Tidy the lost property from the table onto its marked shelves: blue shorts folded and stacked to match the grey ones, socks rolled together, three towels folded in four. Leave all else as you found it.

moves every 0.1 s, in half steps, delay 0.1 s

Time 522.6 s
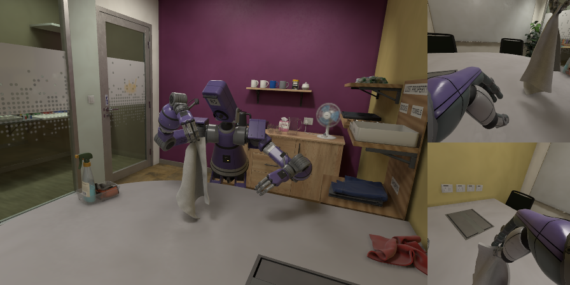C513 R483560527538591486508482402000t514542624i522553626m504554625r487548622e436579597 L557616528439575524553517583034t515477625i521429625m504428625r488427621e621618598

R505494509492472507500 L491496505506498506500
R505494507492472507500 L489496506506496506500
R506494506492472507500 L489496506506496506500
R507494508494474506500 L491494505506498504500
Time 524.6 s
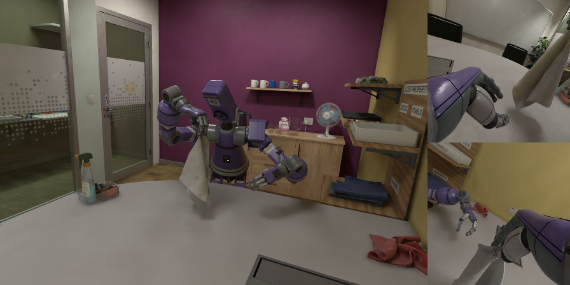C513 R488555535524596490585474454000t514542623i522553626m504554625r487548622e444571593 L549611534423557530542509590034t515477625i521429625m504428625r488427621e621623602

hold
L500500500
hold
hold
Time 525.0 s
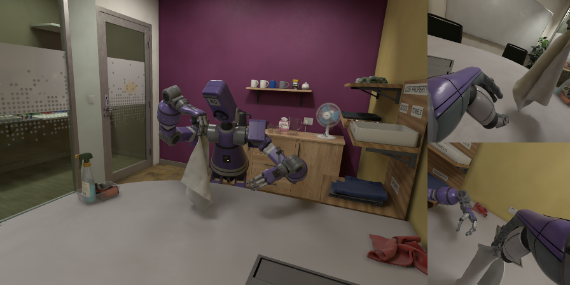C513 R488555535524596490585474453000t514542623i522553626m504554625r487548622e444571593 L549611534423557530542509590034t515477625i521429625m504428625r488427621e621623602

hold
hold
hold
hold
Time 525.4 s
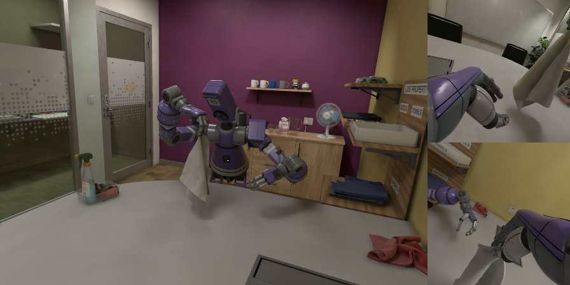C513 R488555535524596490585474453000t514542623i522553626m504554625r487548622e444571593 L549611534423557530542509590034t515477625i521429625m504428625r488427621e621623602

hold
hold
hold
hold
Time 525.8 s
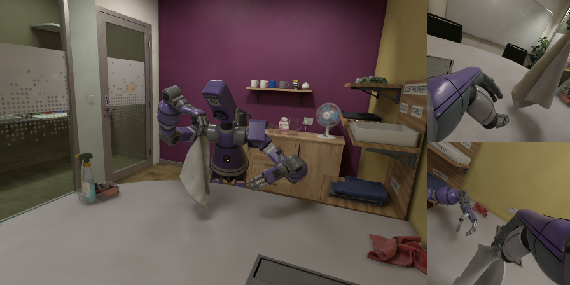C513 R488555535524596490584474453000t514542623i522553626m504554625r487548622e444571593 L549611534423557530542509590034t515477625i521429625m504428625r488427621e621623602

hold
hold
hold
hold
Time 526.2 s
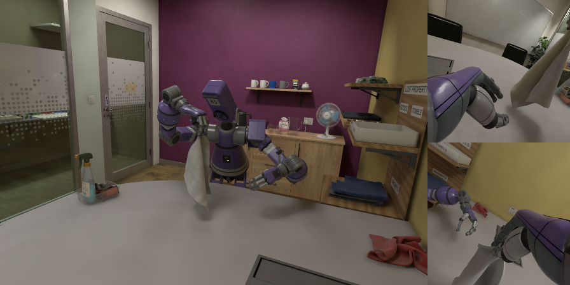C513 R488555535524596490584474453000t514542623i522553626m504554625r487548622e444571593 L549611534423557530542509590034t515477625i521429625m504428625r488427621e621623602

hold
hold
hold
hold
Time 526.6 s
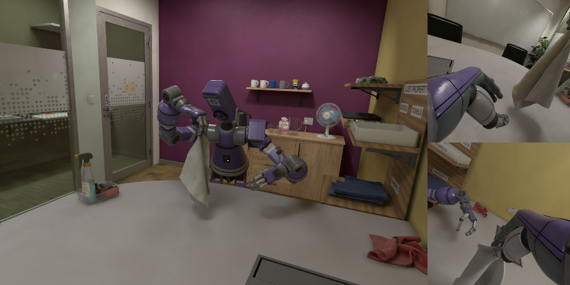C513 R488555535524596490584474453000t514542623i522553626m504554625r487548622e444571593 L549611534423557530542509590034t515477625i521429625m504428625r488427621e621623602

hold
hold
hold
hold
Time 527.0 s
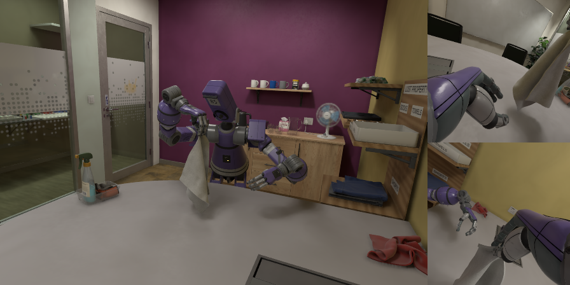C513 R488555535524596490584474453000t514542623i522553626m504554625r487548622e444571593 L549611534423557530542509590034t515477625i521429625m504428625r488427621e621623602

hold
hold
hold
hold
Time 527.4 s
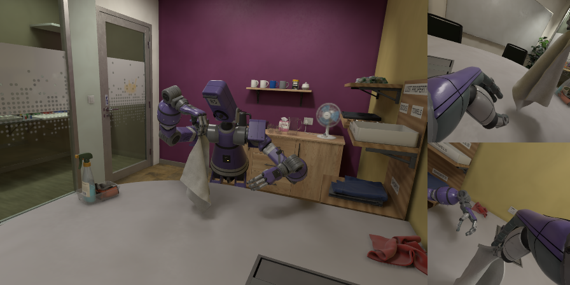C513 R488555535524596490584474453000t514542623i522553626m504554625r487548622e444571593 L549611534423557530542509590034t515477625i521429625m504428625r488427621e621623602

hold
hold
hold
hold
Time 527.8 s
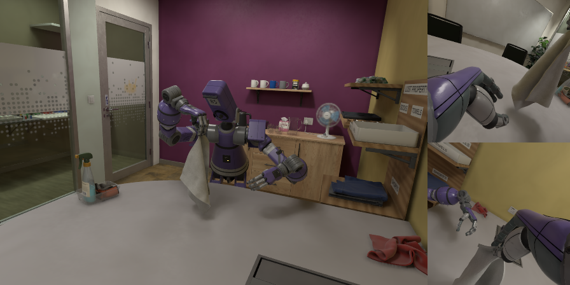C513 R488555535524596490584474453000t514542623i522553626m504554625r487548622e444571593 L549611534423557530542509590034t515477625i521429625m504428625r488427621e621623602

hold
hold
hold
hold
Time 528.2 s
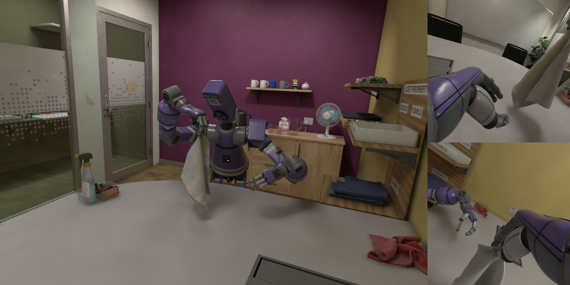C513 R488555535524596490584474453000t514542623i522553626m504554625r487548622e444571593 L549611534423557530542509590034t515477625i521429625m504428625r488427621e621623602

hold
hold
L467498486506506500500
L435496472513510500500
L420494467515510501500
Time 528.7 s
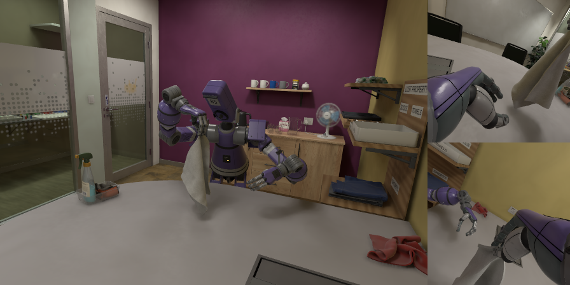C513 R488555535524597490585474453000t514542623i522553626m504554625r487548622e444571593 L546611533424556532543507590034t515477625i521429625m504428625r488427621e619623600

L423494468513510502500
L423494468513510502500
L425494467513510502500
L425494467513510502500
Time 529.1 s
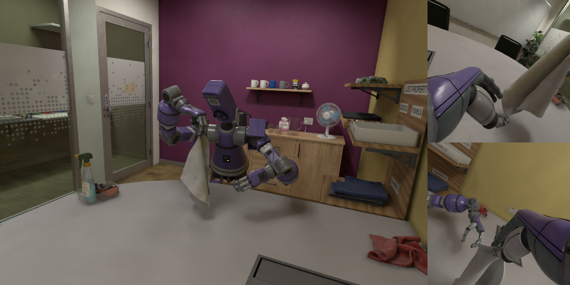C513 R488555535524597490585474453000t514542623i522553626m504554625r487548622e444571593 L529610526427551544551498586034t515477625i521429625m504428625r488427621e605620586

L424496472513510500500
L440508493
L455520516503500501500m500501500r500501500
L463526528
